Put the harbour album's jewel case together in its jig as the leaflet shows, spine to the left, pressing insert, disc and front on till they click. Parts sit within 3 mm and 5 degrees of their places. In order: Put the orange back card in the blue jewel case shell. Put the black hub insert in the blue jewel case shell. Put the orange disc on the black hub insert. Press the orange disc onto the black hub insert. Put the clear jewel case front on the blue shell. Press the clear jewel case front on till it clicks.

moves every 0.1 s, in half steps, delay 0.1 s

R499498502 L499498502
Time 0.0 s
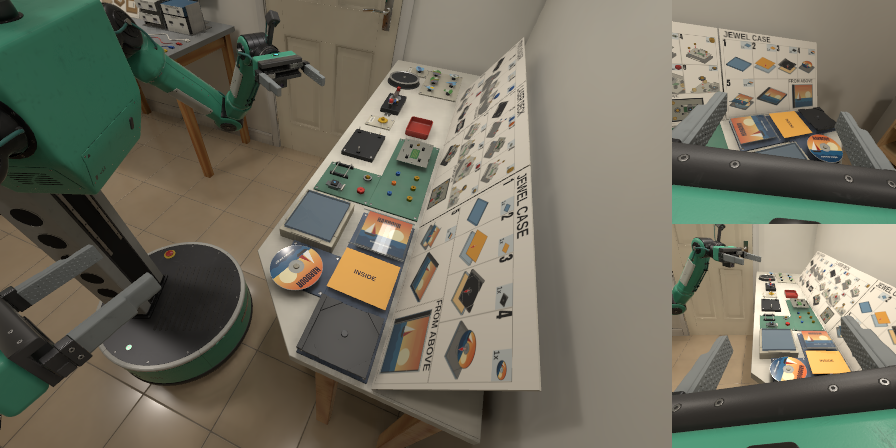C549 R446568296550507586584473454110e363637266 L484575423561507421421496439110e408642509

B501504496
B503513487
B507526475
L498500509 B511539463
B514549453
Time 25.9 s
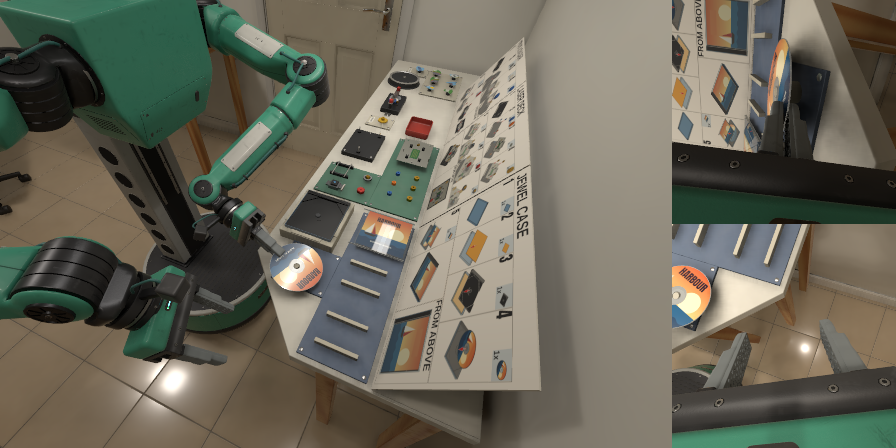C549 R463617296557582505509500400070e339570290 L477638351579538451467592520002e487580444

L504478499
L505458505
L506436515501496504500
L511440547504488507500e517440518
Re504502499 L520454580505480511500e519418524
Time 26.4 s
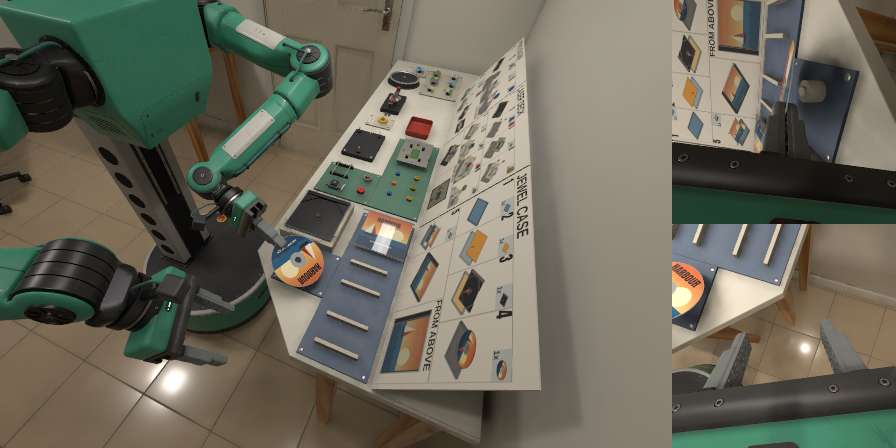C549 R463617296557582505509500400070e339570290 L479628353578542454464591521000e490570447

L527470598505474511500e519424530
L529482606505470511500e518436534
L528490602505472511500e516444537
L525494591505476511500e512444534
L517496568504480507500e509462526
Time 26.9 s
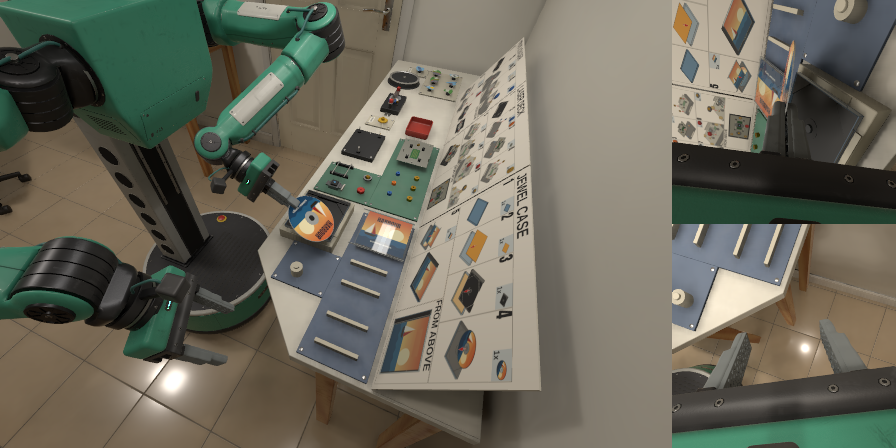C549 R463617296557582505509500400070e339570290 L486622378582552474451586515000e495552457

L510496543502486506500
L504498522
hold
hold
hold
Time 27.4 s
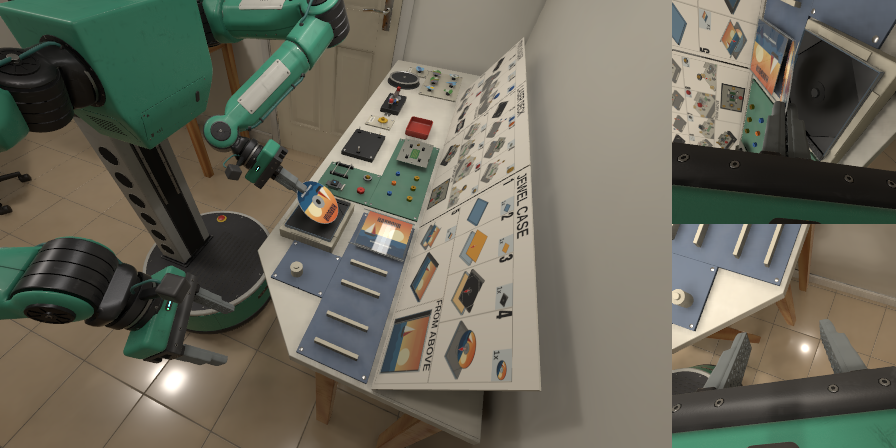C549 R463617296557582505509500400070e339570290 L488621386582555482446584512000e496550460

L505510505499498498500
L512520507
L512524505500498500500
L505520503
L502514501
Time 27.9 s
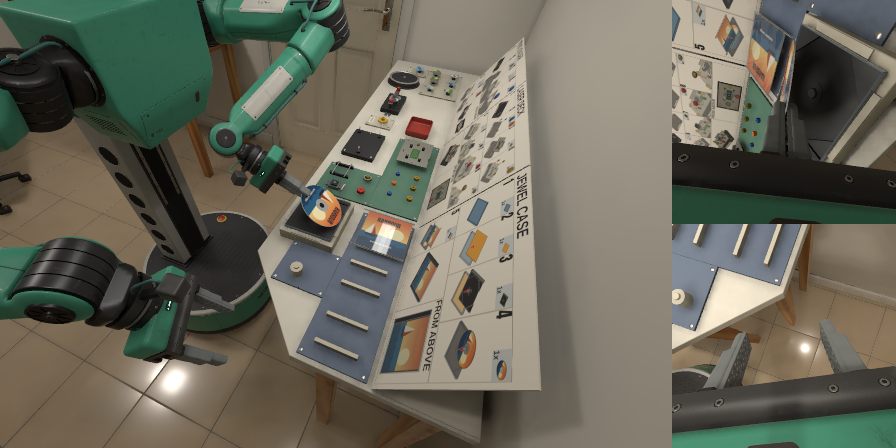C549 R463617296557582505509500400070e339570290 L490626387582555483447584511000e496553460

L502506501500500500514
hold
hold
hold
L497500503
L491508505
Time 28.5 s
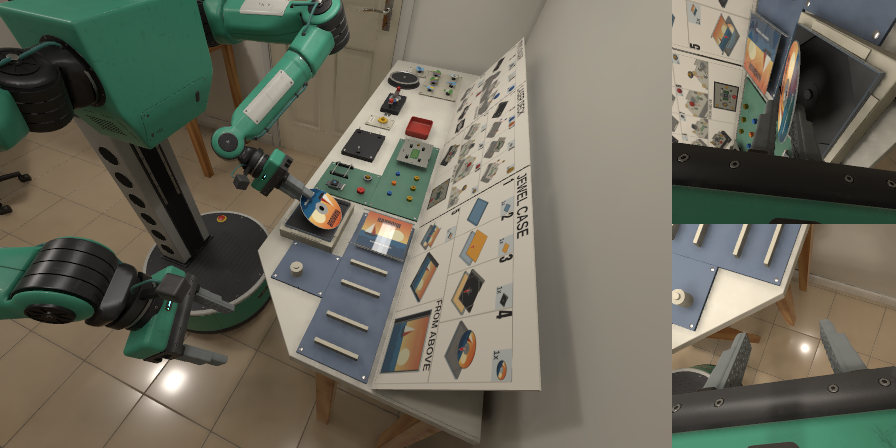C549 R463617296557582505509500400070e339570290 L490627386582555483446584511014e496554459

L483520507501500504500
L479526506502500508500
L479526506504500513500
L481522505504500522500
L485518506506500528500
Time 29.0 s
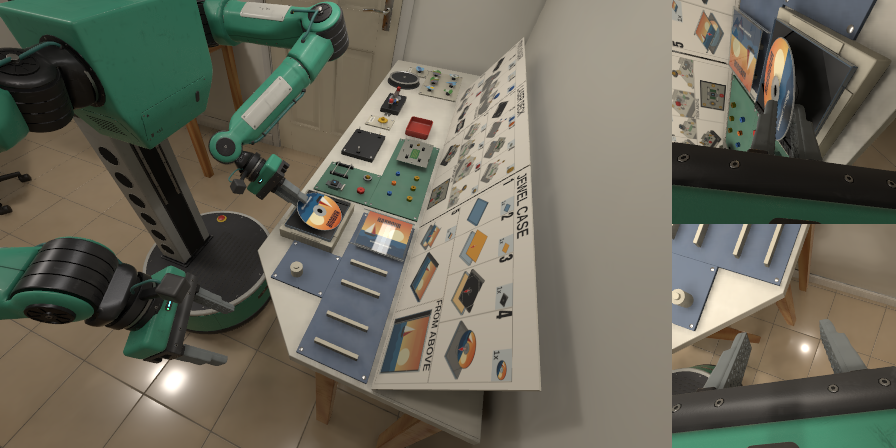C549 R463617296557582505509500400070e339570290 L486633387578561484440579513014e497559460

L489514505507500531500
L491510505507500531500
L491500505504500524500
L491492505502502516505
L495478504499502513500
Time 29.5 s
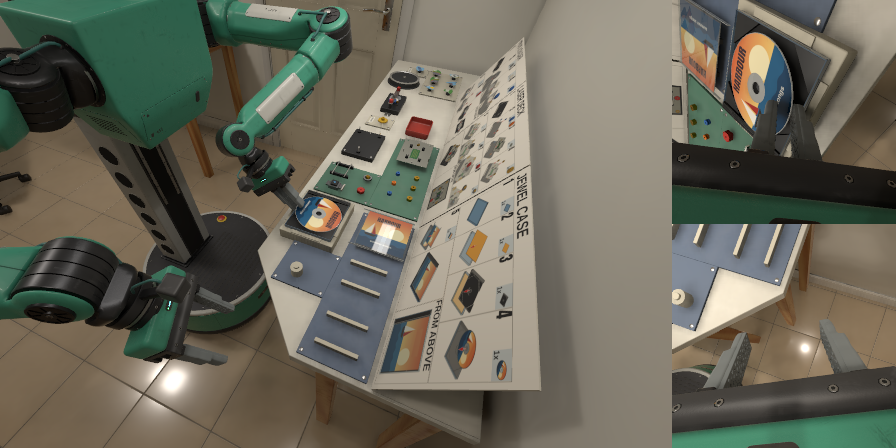C549 R463617296557582505509500400070e339570290 L483636388560579488422561516014e500561466

L500468500495500512500
L510478497488502518500
L518496497485504527500
L522506496483504530500
L521504494481502530500
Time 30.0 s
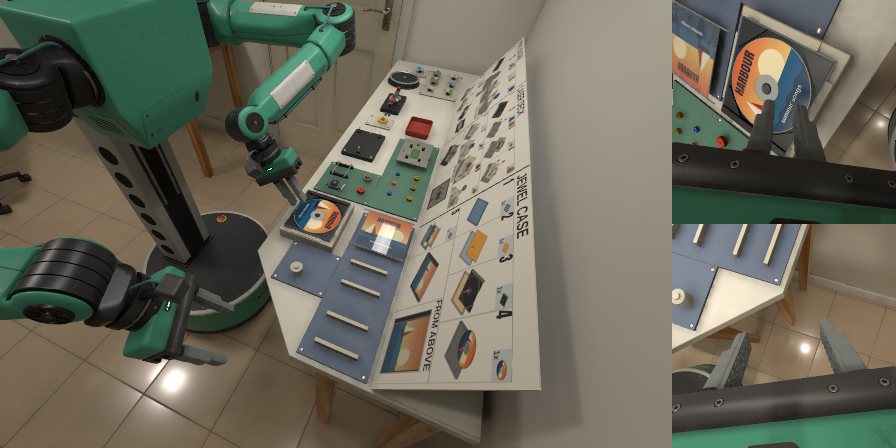C549 R463617296557582505509500400070e339570290 L485632387544587480413547513019e504563479

L521504494481502530500
L521504494481504530500
L521504494481504530500
L521504494483504530500e506532550
L519504495483504528500e503528541
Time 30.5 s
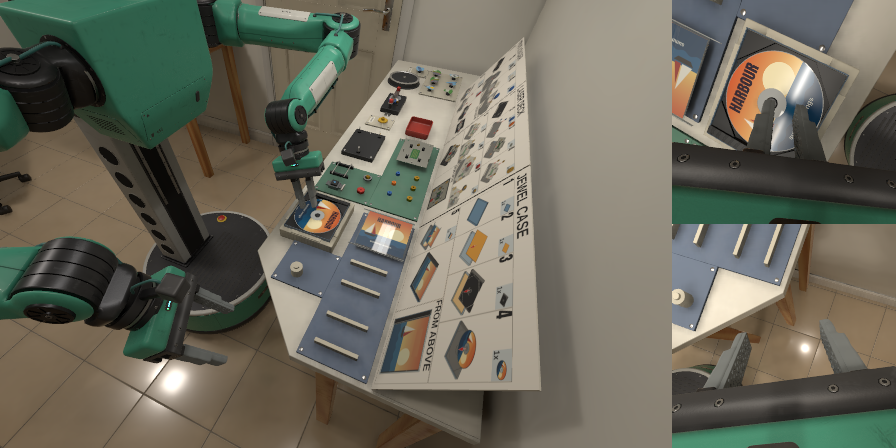C549 R463617296557582505509500400070e338570290 L491634385518591464403523510019e507571494

L519502495483504528500
L516502498486504525500
L514500498488502518500
L508502500491500513500
L504500501494500508500
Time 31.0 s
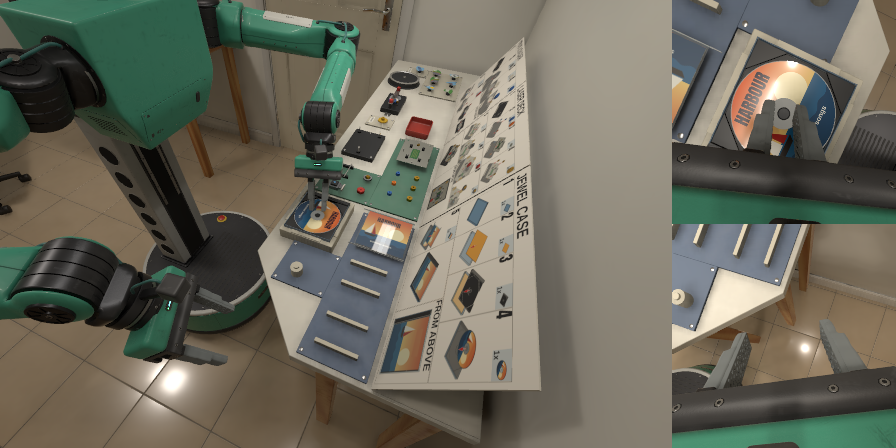C549 R463617296557582505509500400070e338571290 L496635383497588452401503511019e507578502

hold
hold
hold
L494508500500502500500
L489518499500504500500
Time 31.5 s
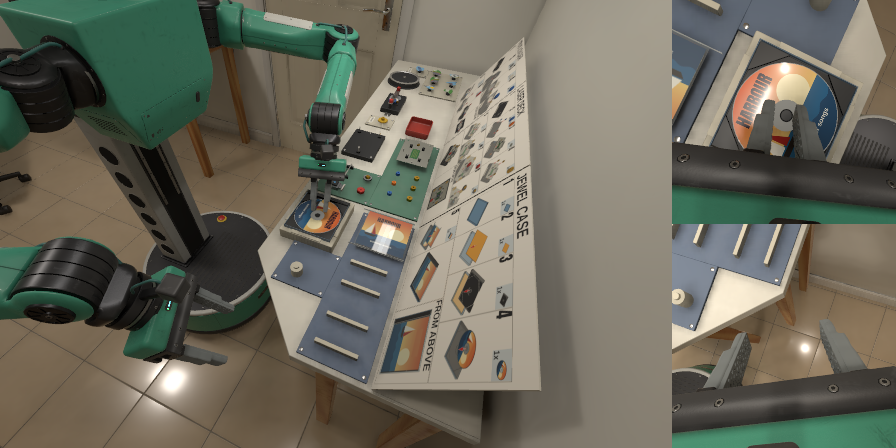C549 R463617296557582505509500400070e338571290 L496636383494587450401500512019e507580502

L492518500
L496514501
L499514502
L499516502
L499518502
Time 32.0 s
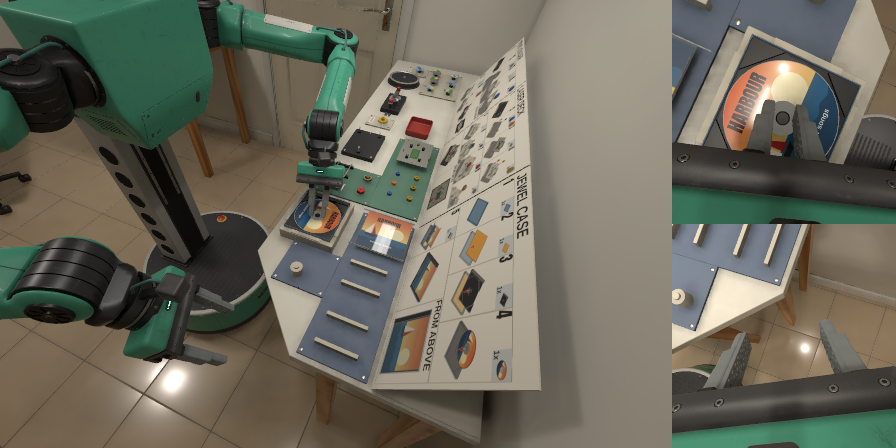C549 R463616296557582505509500400070e338571290 L495639382494586450401501513019e507582502

L498524501
L498530501
L498532501
L498532501502500501500
hold
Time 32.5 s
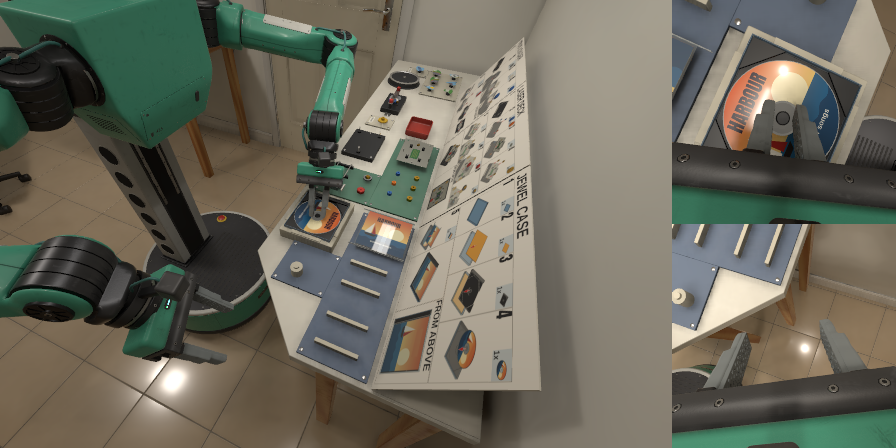C549 R463616296557582505509500400070e339571290 L495640382494586449401501513019e506583502

hold
L498514501
L501492502504498501497
L504464499502490499500
L507442496498480499500
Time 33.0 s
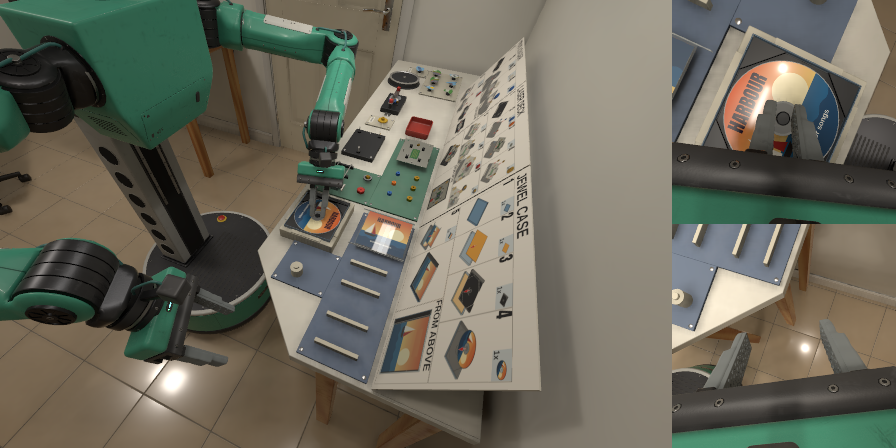C549 R463617295557582505509500400070e339571290 L496637382495587450401500510016e507581501

L509454493498472499500
L514484490498466499500
L515502487498464499500e499496480
L515504486498462499500e499494473
L515502487498462499500
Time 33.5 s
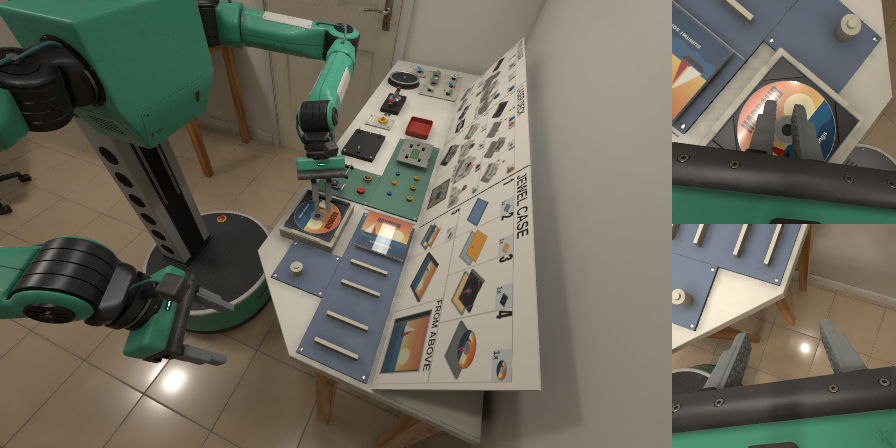C549 R463617296557582505509500400070e338570290 L499632379512585449402501479016e507577498

L513504488498464499500
L515500487498464499500
L516502489498462499500
L515504487498464499500
L515504487498464499500
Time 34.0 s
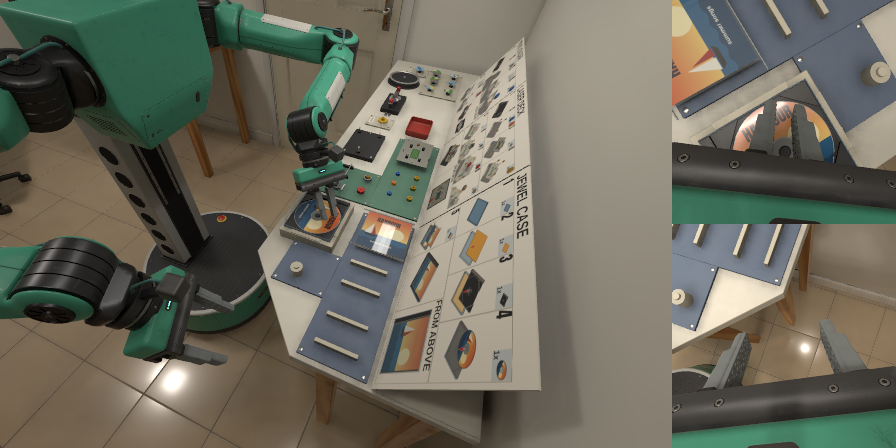C549 R463617296557582505509500400070e338571290 L504633375530584455415501447016e506579490

L513504488498464499500
L514502490498462499500
L514502490498462499500
L515502487498464499500
L515502487498464499500
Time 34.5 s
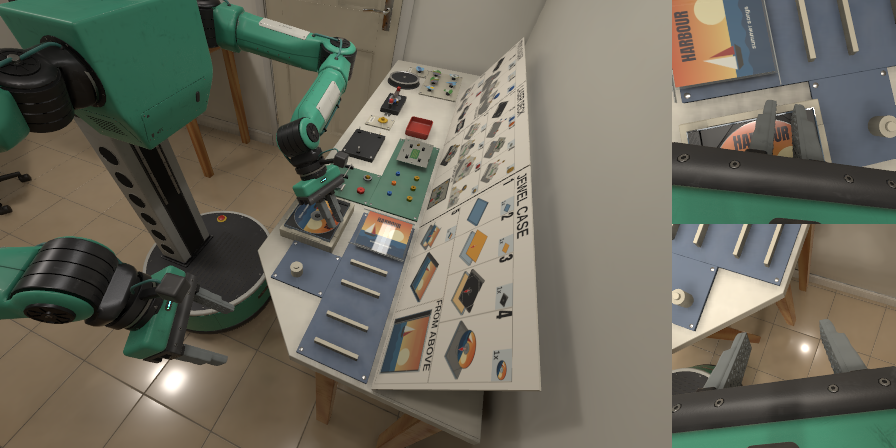C549 R463617296557582505509500400070e338571290 L508635371544583466438501421016e504582480

L513502488498466499500e486504458
L512502490499470498500e487500460
L509502493499476498500
L505502496499484498500
L504498499498490501500
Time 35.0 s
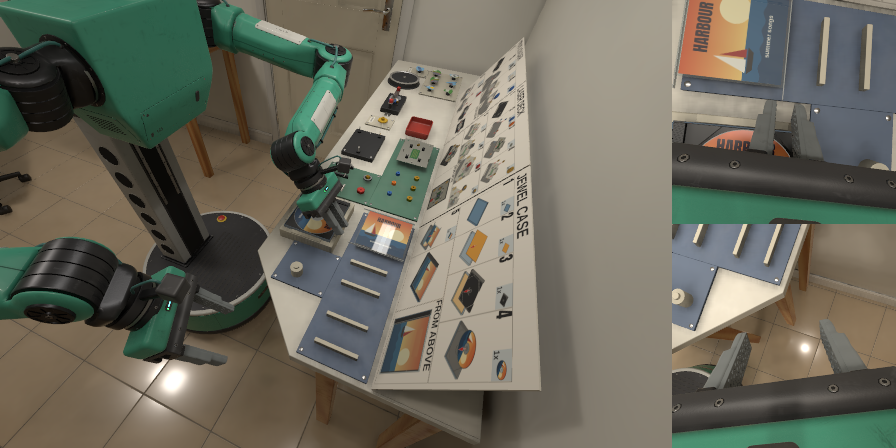C549 R463617296557582505509500400070e339570290 L511636368553582477460500409016e501583471

hold
L501498502500498500500
hold
hold
L510512499
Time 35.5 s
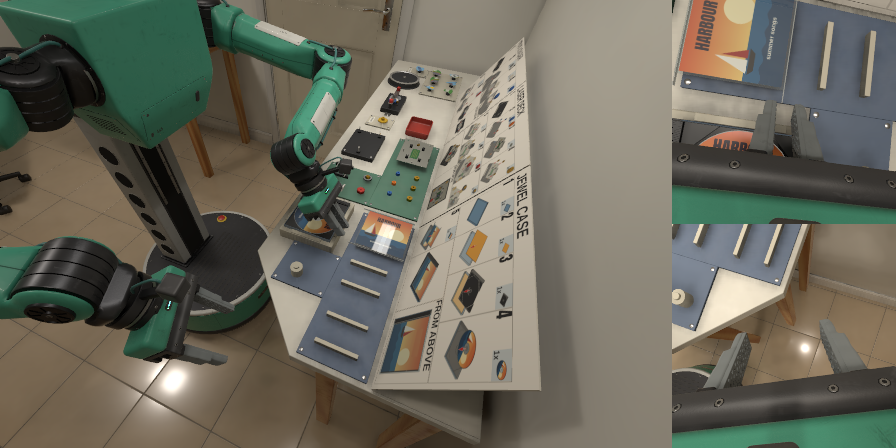C549 R463617296557582505509500400070e339570290 L512636368553582478462500407016e501583471

L522528496
L521532494
L515524496
L510516497
L506510498
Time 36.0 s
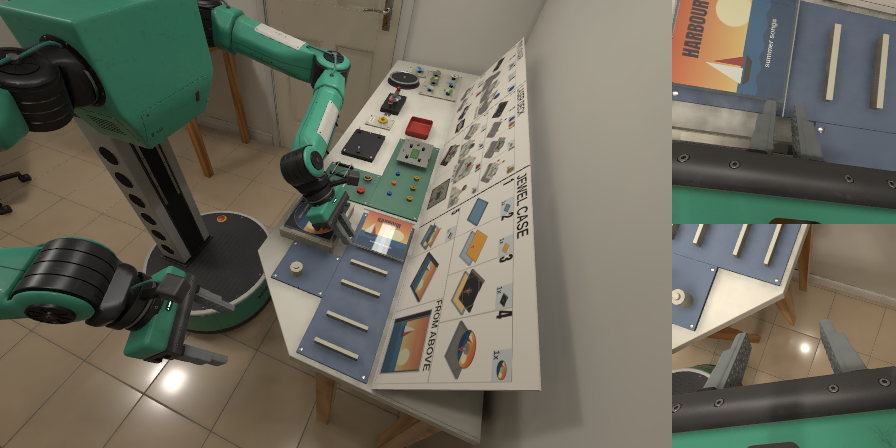C549 R463617296557582505509500400070e339570290 L517643366553582478462500408016e499587470

L504506501
L502502501
hold
hold
L499498502500500500484
hold
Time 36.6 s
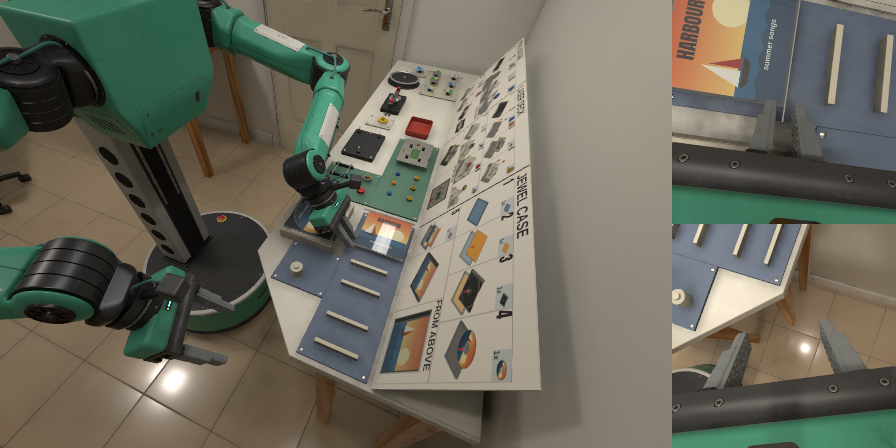C549 R463617296557582505509500400070e338570290 L517644366553582478462500408016e499587469

hold
hold
L499494502
L499478502
L497458505499502498500
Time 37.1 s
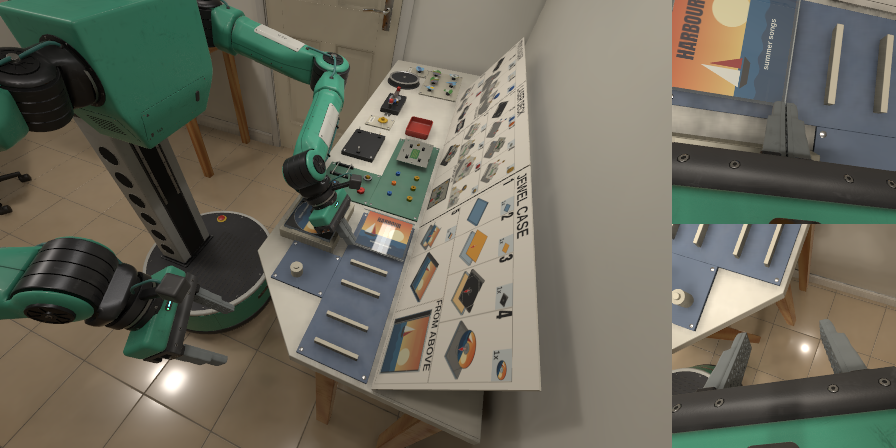C549 R463617296557582505509500400070e339570290 L517643366553582478462500408000e499586469

L485446514499512498500
L474448526500524500500
L468466534498532501500
L465486537498538501500
L465498537500538500500
